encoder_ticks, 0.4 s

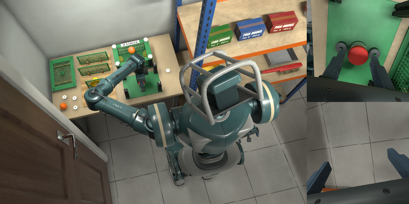R joints 22 34 -124 56 -131 32 -110, 56 -375 435, -29 -25 -92, -7 97 -24, 110. L joints 80 53 -97 105 80 -78 -39, 438 242 858, 0 1 -100, 100 -5 0, 50. Torso joints 396. Base. Camera -281 261 2205, 39 -4 -92, -22 -97 -5
2300,2432,641,2690,560,2412,797,110,2962,2649,944,3243,2962,1162,1604,50,396,0,0,2048

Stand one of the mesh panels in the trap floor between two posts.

2300,2432,641,2690,560,2412,797,110,3020,2681,988,3245,3022,1088,1561,24,396,0,0,2048
